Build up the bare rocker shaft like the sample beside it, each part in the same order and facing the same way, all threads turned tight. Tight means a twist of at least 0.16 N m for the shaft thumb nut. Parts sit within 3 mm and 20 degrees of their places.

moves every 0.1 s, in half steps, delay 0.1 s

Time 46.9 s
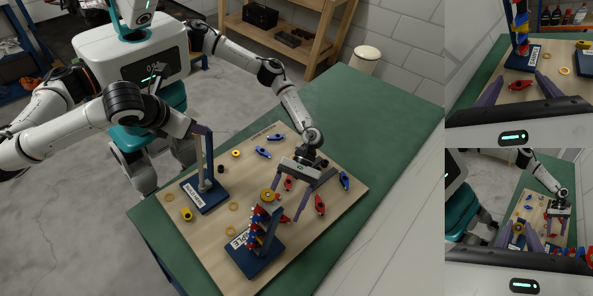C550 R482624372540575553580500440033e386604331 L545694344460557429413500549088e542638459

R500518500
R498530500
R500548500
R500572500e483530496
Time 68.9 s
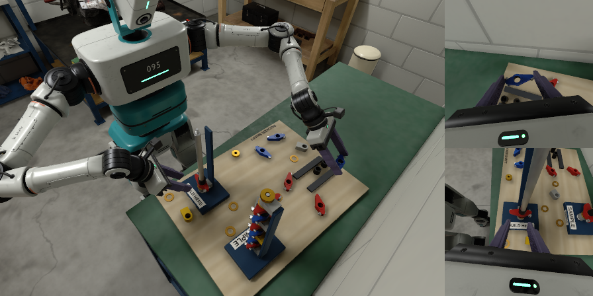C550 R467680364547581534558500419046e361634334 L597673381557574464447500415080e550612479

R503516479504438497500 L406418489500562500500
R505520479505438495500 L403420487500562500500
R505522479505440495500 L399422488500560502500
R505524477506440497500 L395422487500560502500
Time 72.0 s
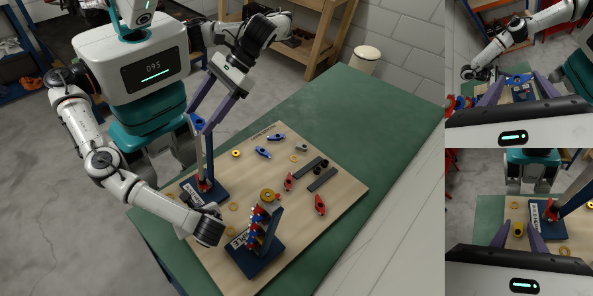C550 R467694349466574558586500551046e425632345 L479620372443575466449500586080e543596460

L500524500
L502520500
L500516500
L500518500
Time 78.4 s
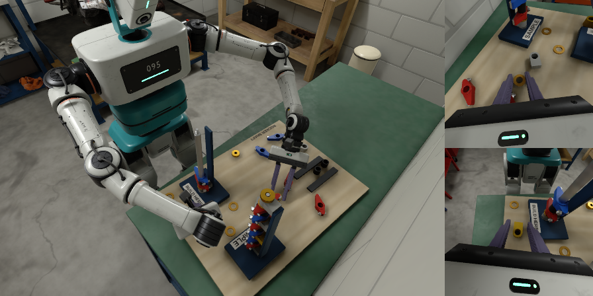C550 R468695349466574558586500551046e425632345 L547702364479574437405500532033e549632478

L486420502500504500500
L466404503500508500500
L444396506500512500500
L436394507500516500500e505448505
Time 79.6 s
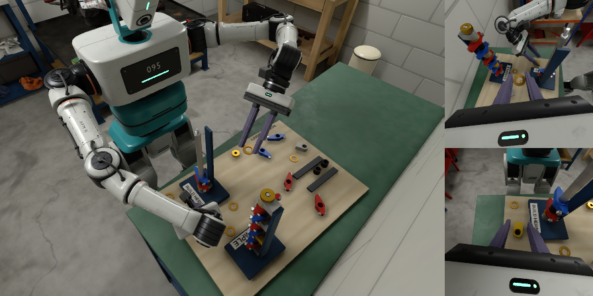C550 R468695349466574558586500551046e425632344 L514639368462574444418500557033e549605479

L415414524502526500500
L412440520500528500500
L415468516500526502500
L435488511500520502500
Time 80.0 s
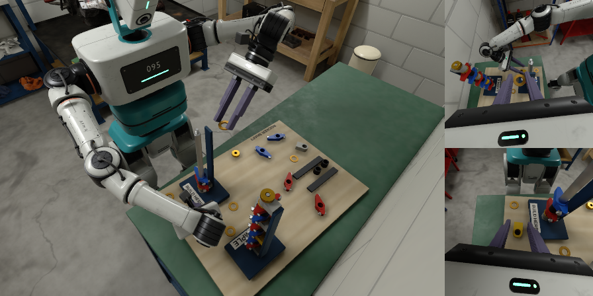C550 R467695349466574558586500551046e425632345 L496621373453575453430501571033e547597473

L459498508500514500500
L482502504500508500500
L496502501
hold
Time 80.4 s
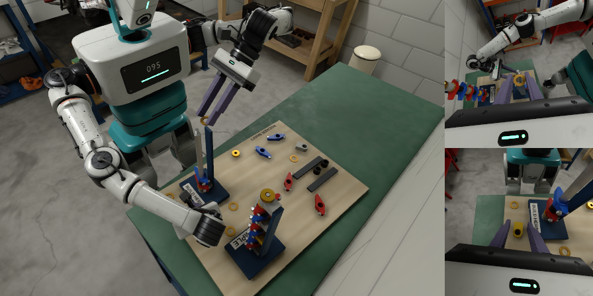C550 R467695349466574558586500551046e425632345 L486620375448575459438501579033e546596469

hold
hold
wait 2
L488500490
L477500479500500502500
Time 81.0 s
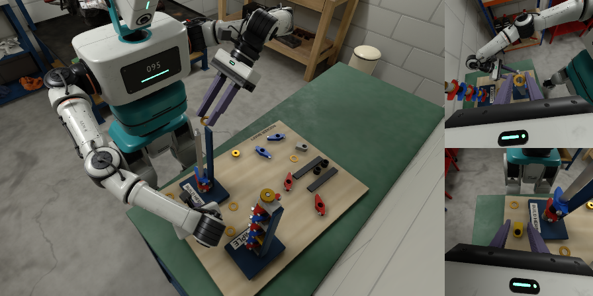C550 R468695349466574558586500551046e425632345 L485620375448575459438500579033e546596469

L470502472
L472506474
L484514484
L495522497
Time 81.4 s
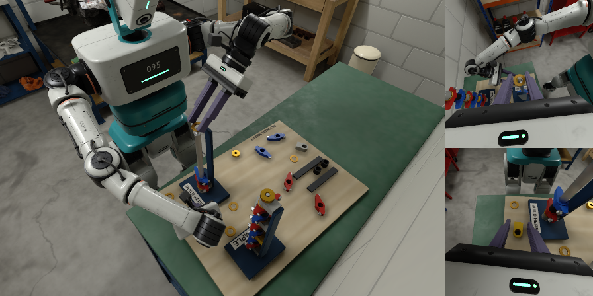C550 R467695349466574558586500551046e425632345 L480621370447574459439500579033e544595463

L500524502
L500520500
L498516500
L500518500e503502506
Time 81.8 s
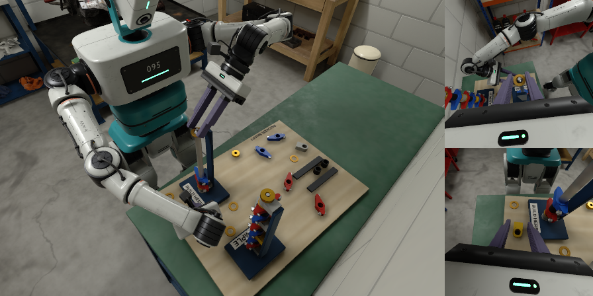C550 R468695349466574558586500551046e425632345 L479626369447574459438500579033e544597463

L502528500
L500544500
L500566500
L500582500
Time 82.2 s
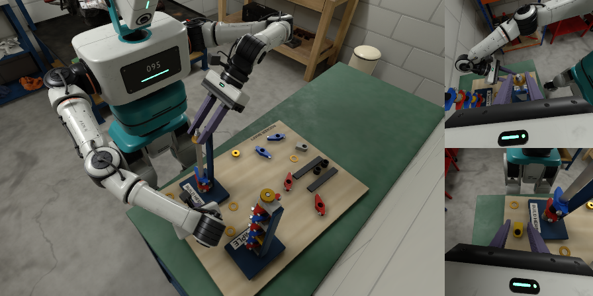C550 R468695349466574558586500551046e425632345 L479633369447574459438500579033e545599464

L500590500
L500590500
L500590500e504534501
R500502500 L500590500
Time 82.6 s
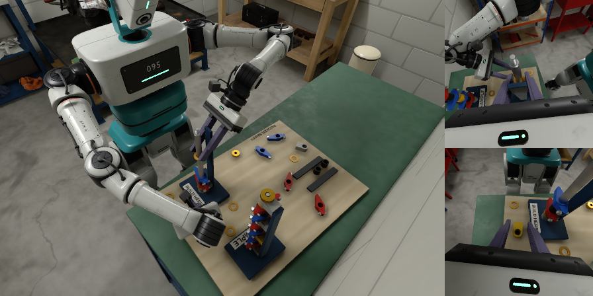C550 R468695349466574558586500551046e425632345 L479653370447574459438500579033e547609465

R500514500 L500588500
R498528502 L500584498
R498534502 L500566498
R500532500 L500542500
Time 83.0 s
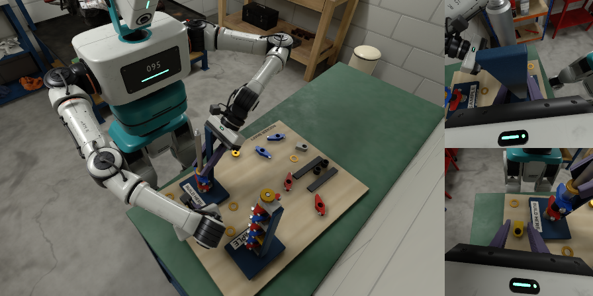C550 R467698349466574558586500551046e426633345 L479672370447574459438499579033e548617465

R500520500 L500522500
R500510500 L500510498
hold
hold
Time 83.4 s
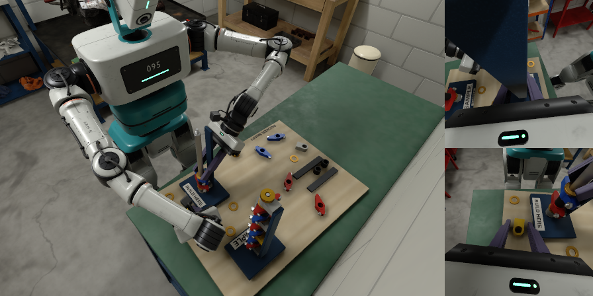C550 R467702349466574558586500551046e427636347 L479676370447574459438500579033e547620465

R500500498500498500460 L500502500500500500513
R500500498500500500460
R500500500500500500460
R500500500500500498468
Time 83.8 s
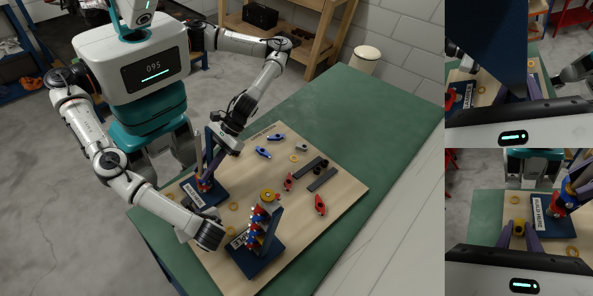C550 R467702349466574558586500551029e427636347 L479676370447574459439500579033e547620465

hold
hold
hold
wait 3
R500486500 L511496507
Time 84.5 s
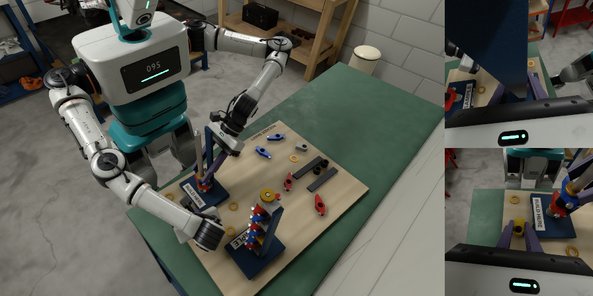C550 R467702349466575557586500551029e426636347 L479676370447574459438500579046e547620465

R500466502 L523492517
R501440504500506500500 L538486529
R503418506502514500500e465458469 L550484539500498500500
R504404514502532500500e437440454 L563486544500494500500
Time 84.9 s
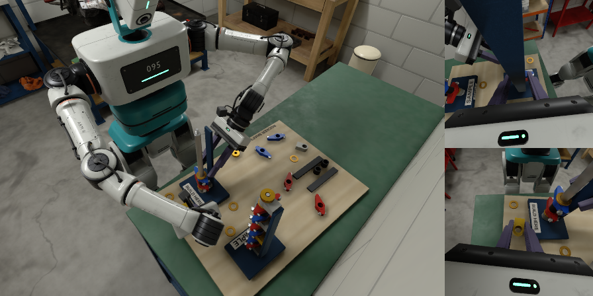C550 R468693349468575558588500548029e423632343 L486674374447574459438500579046e549620470

R505398523502550502500e408442450 L571494545500486500504e511490575
R504394528502560502500 L584508539500470500500
R506388527502564500500 L598522535500456500500
R506388527502564500500 L608530535500446500500
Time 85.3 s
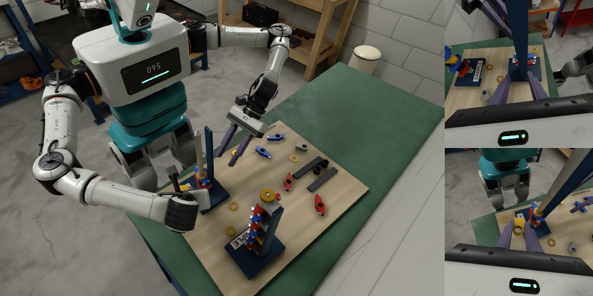C550 R469671354491575566599500513029e406621334 L502674383455574450426500567046e551619487

R508390525504564499500 L612532535500442500500
R507390523504564499500 L614534536502442500500
R507390521502562500500 L616534538502444500500
R507390519502562500500e422452507 L617532540500444500500e484498557
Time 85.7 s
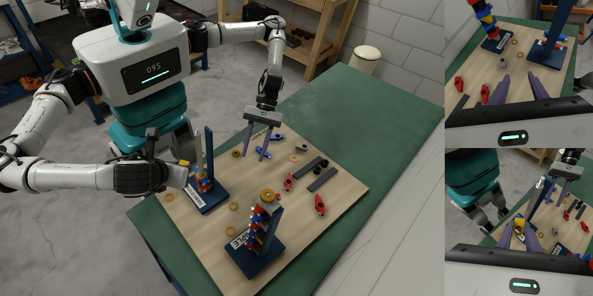C550 R470647359523574563594500466029e384612330 L527681391480574436405500530050e548620506

R506394517502562500500e431450512 L617532542500442500500
R504406514502554500500e447456513 L615532542500442500500
R502424512502544500500 L613534543502442500500
R503446508502532500500 L609530541502446500500
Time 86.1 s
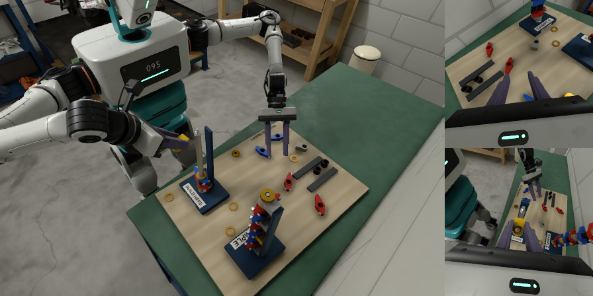C550 R471625363548574547571499430029e369602332 L552688400508574433401499488050e544620517

R501468504502520500500 L594528537500452498500
R500486500 L568532527500466498500
R500496500 L540536514500480500500
L519534505500490500500
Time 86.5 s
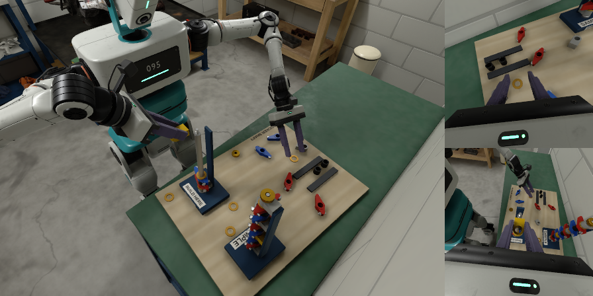C550 R471619364553574542562500421029e366598334 L570695408528574439409500458050e543621520

L504530501
L500518502
hold
hold
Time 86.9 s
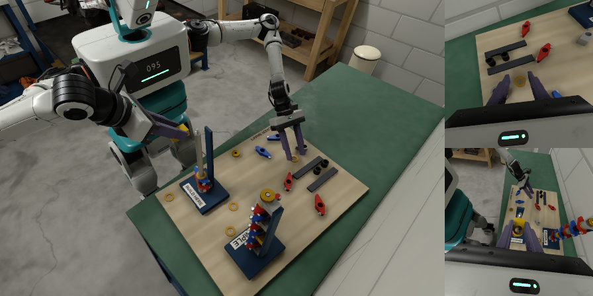C550 R471619364553574542562500421029e366598334 L571701408529574440410500456050e544623518

hold
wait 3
R516500510498500502500
R529500520
R543502530498498500500
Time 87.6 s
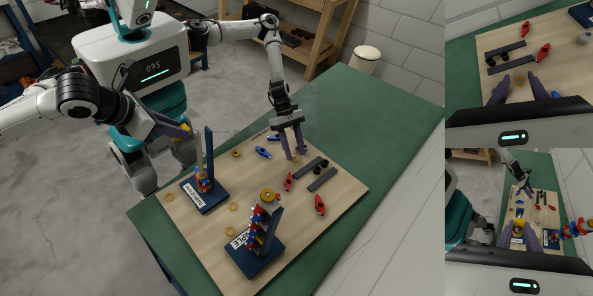C550 R473619365552575541562500422029e367598334 L571700408529574440410500456050e544623518

R547502536
R543502532500498500500
R532502524
R516512512
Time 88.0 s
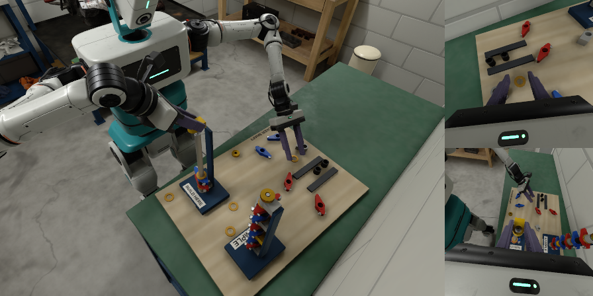C550 R482620372551575542563500422029e377595333 L571701408529574440410500456050e544623518

R505522503e496506499
R500524500e492506499
R500520500e494506499
R500516500
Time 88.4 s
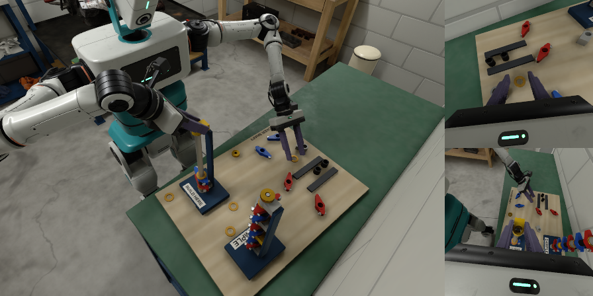C550 R484624373552575542563500422029e378596333 L571701408529574440410500456050e544623518

R498516500
R498514500
R500516498
R500526498
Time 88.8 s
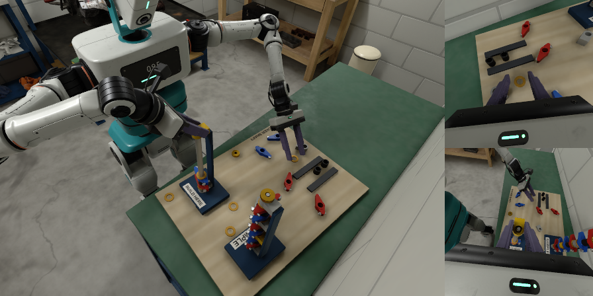C550 R484627373552575542563500422029e378597332 L571701408529574440410500456050e544623518

R500542500
R500562498
R500578498
R500584498
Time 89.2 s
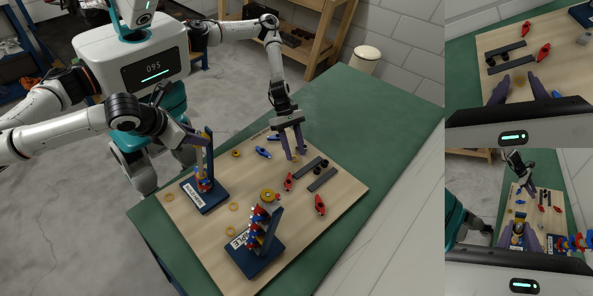C550 R484638373552575542563500423029e377601332 L571701408529574440410500456050e544623518

R500586498e489530495
R500586498e494528497
R498586498e494530497
R500584498
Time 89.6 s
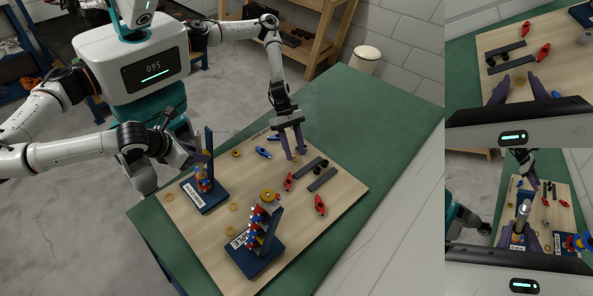C550 R484657373552575542563500423029e375609331 L571701408529574440410500456050e544623518

R500580498
R500562498 L498508500
R500540498 L498516500
R498522498500500500500 L498514500
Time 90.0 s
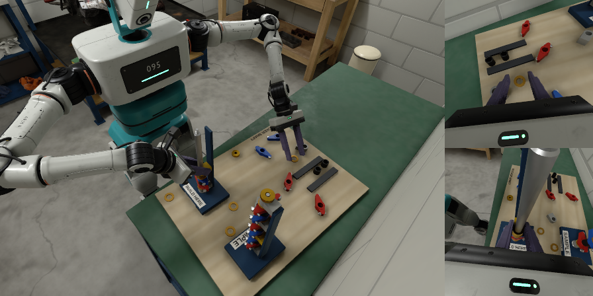C550 R484672373552574542563500423029e375616330 L571702408529574440410500456050e544623518

R500510498 L500510500
hold
hold
R500502498498500500513 L500500500502500500460
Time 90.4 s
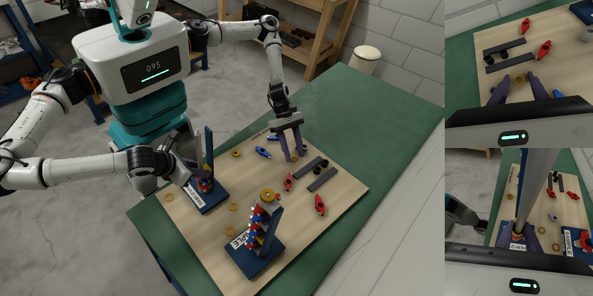C550 R484674373552574542563500423029e375617330 L571703408529574440410500456050e544624518

L500500500502500500460
R500500498500500500500 L500500498500500500460
L500500498500500500460
hold
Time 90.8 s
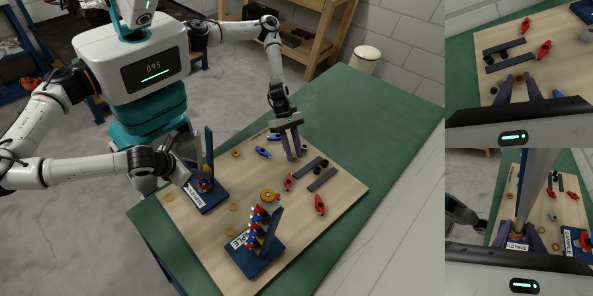C550 R484675373552574542563500423042e375617330 L571703408529574440410500456033e544624517

hold
hold
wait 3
R489496491 L500486500
R475490481 L500468500
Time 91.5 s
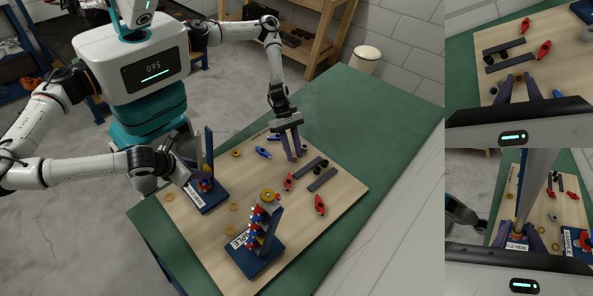C550 R484674373552574542563500423042e375617330 L571703408529575440410500456033e544624517

R455484468500496500500 L496444499500502500500
R442486462500490500509 L487428494500506500500
R436512475500472500500 L467416482500514500500
R437542495500452502500 L447410469500524500500e502476502
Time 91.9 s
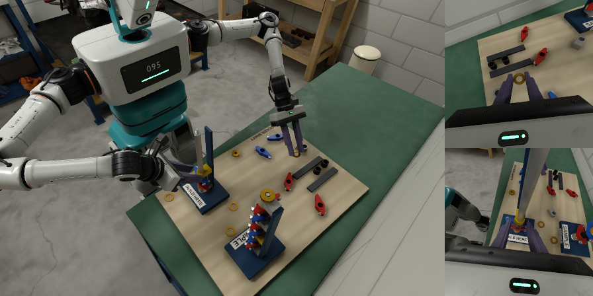C550 R475672367551574544566499425042e366617331 L570692408528574440409500458033e543622520

R440558504500440502500 L434408463500530500500
R438564507500436500500 L430408459500532500500
R438564507500438500500e536522495 L430408461500532500500
R442562506500440500500 L430408461500532500500
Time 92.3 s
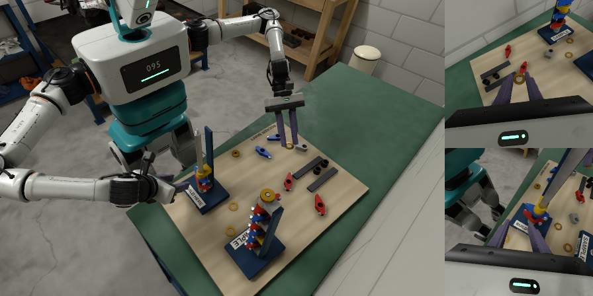C550 R461683367529574560590500457051e367623331 L557672400516574435403500477033e544617519

R454558502498454500500 L428408462500534502500e513472464
R468554502498470500500 L426408464500536502500
R484546500498484500500 L423410466500536500500
R496536501 L417414469500538500500
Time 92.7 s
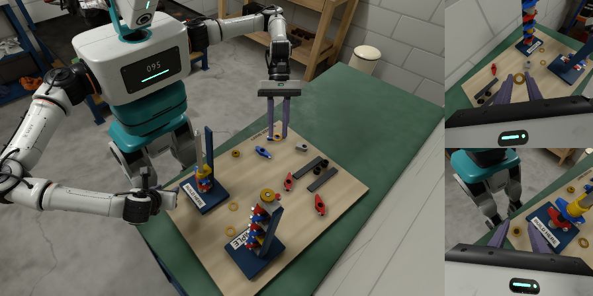C550 R451695367507574567600500490051e374628331 L541652392499575434400500502033e546612511

R500520498 L415418472498542502500
L410420474498546502500
L403426473500548500500
L399434472500548500500e501466423
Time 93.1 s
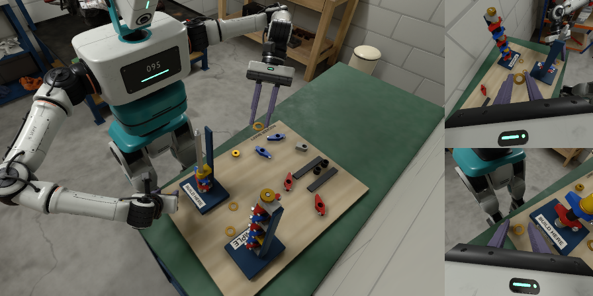C550 R450700368505575567600500493051e375630331 L522634386478574437406500533033e549606499

L395448470500548500500e496468418
L393462471500548500500e494480412
L403476471498542502500e491488419
L422488475498534502500
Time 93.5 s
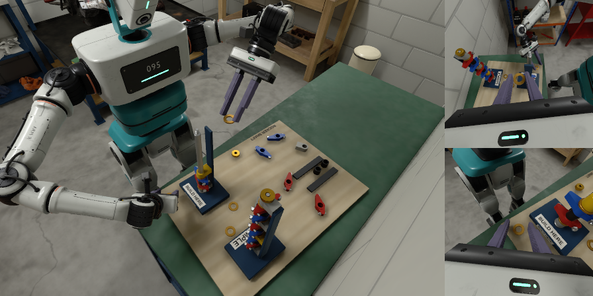C550 R450700367505575566600500493051e375630331 L499622379457575450424500565033e548599480

L447494481500522500500
L468496488500512500500
L485498496498506500500
hold
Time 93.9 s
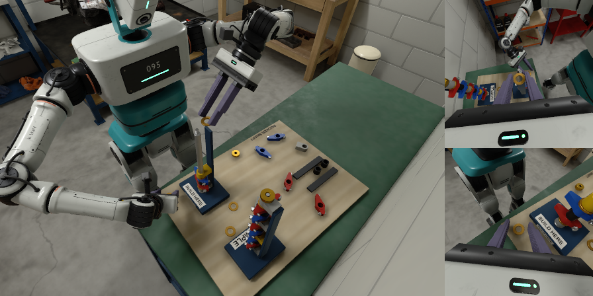C550 R450700367505575566600500493051e375630331 L486620375448575459438500578033e546598468

hold
hold
hold
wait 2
L488502490
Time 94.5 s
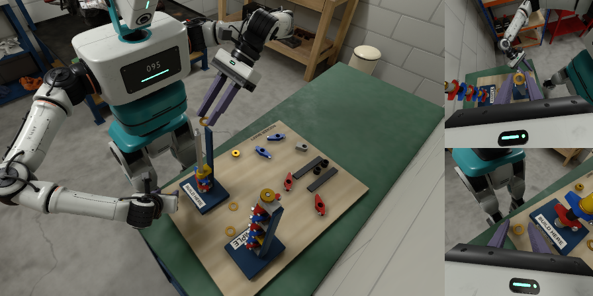C550 R450700367505575566600500493051e375630331 L486620375447574459438500579033e546598468

L477502481502500502500
R500500500 L473502478
L475504479500500500500
L486514486
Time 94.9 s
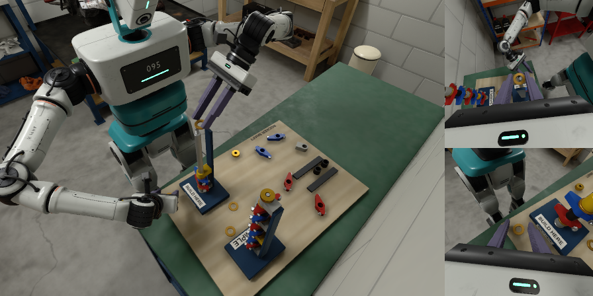C550 R450700367505575566600500493051e375630331 L482620372447575460439499579033e545597464

L495522495
L500524500
L500520502
L500518502
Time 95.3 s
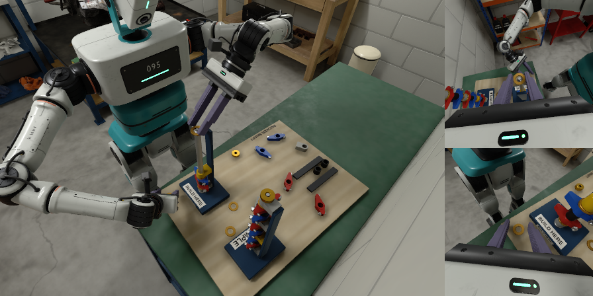C550 R450700367505575566600500493051e375630331 L480624370447574459438500579033e544599462

L500518500
L500530500
L500548500
L502572500e510530513
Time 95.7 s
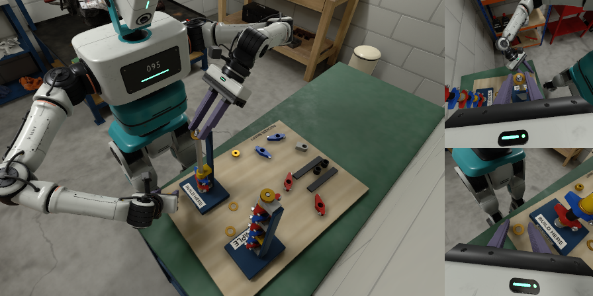C550 R450700367505575566600500493051e375630331 L480629370447574459438500579033e545601463

L500590500e510536513
L500598500e510540513
L500600500
L500600500
